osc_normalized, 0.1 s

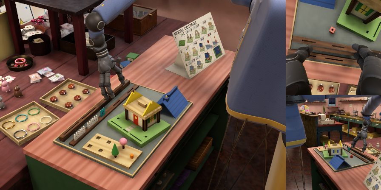R 730 -104 95, -35 6 -93, 7 100 4, 126, tips 0 -75 177, 15 68 180, -15 78 178. Camera 95 1303 1107, 27 -78 -57, -94 -33 0

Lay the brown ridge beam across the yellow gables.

[-0.047, 0.090, 0.125, -0.006, -0.002, 0.164, -0.45, 0.000, 0.000, 0.000, 0.000, 0.000, 0.000, 0.000, 0.000, 0.000]
